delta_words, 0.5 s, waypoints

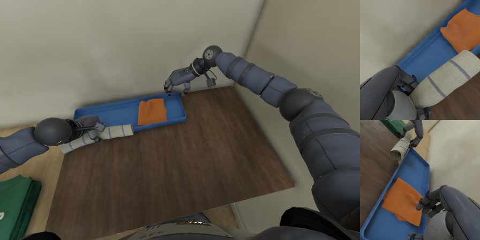R -14 466 494, -16 98 12, -98 -14 -13, 42, tips 15 18 124, 21 75 125, 4 76 125, -13 76 122, -27 78 109. L -323 517 308, 0 100 0, 13 0 -99, 18, tips 16 -26 125, 21 -61 126, 4 -58 125, -13 -60 121, -28 -56 110. Base. Head -5 53. Camera 605, 0 80 60, 100 0 0

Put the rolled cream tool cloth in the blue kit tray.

R right 0 close 1t500500500i500500500m500500500r500500500l500500500 L left 11 down 13 away 39 cw 2 close 15t499496499i500502500m500500500r500500500l500501500 B500500500
